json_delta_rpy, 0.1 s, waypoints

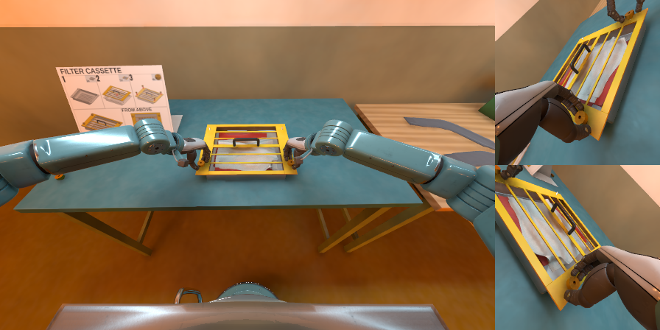R 541 -164 58, 0 0 -100, 95 31 0, 29, tips 15 24 124, 24 68 125, 6 69 125. L 537 174 57, -1 1 -100, -88 48 1, 30, tips 16 -25 124, 24 -69 125, 7 -69 125. Base. Head 0 50. Camera 137 0 520, 64 0 -77, 0 -100 0

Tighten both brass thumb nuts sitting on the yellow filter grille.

{"right": {"position": {"x": 0.7, "y": 0.3, "z": 0.7}, "rotation": {"roll": 0.1, "pitch": 0.0, "yaw": 29.8}, "thumb": {"thumb_x": -0.1, "thumb_y": 0.2, "thumb_z": 0.0}, "index": {"index_x": 0.0, "index_y": 0.1, "index_z": 0.0}, "middle": {"middle_x": 0.0, "middle_y": 0.1, "middle_z": 0.0}}, "left": {"position": {"x": 2.0, "y": 0.4, "z": 0.7}, "rotation": {"roll": -0.4, "pitch": -0.4, "yaw": 30.3}, "thumb": {"thumb_x": -0.9, "thumb_y": 0.0, "thumb_z": 0.0}, "index": {"index_x": 0.0, "index_y": -0.1, "index_z": -0.1}, "middle": {"middle_x": 0.0, "middle_y": 0.2, "middle_z": 0.0}}, "base": {"forward": 0.3, "left": 0.2, "turn_left": 0.0}, "head": {"pan": -0.2, "tilt": 0.0}}
